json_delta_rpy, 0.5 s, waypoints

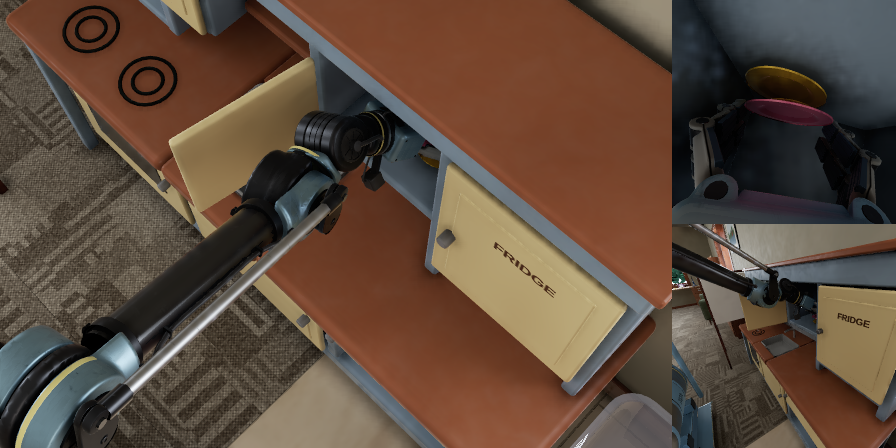R 120 1012 268, 16 81 -56, -99 13 -9, 98. Camera 540 410 1461, -32 27 -91, 70 71 -4

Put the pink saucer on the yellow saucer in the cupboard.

{"arm": {"position": {"x": 5.6, "y": 0.3, "z": -13.0}, "rotation": {"roll": 0.2, "pitch": 0.0, "yaw": 0.1}, "grip": 0.75}}
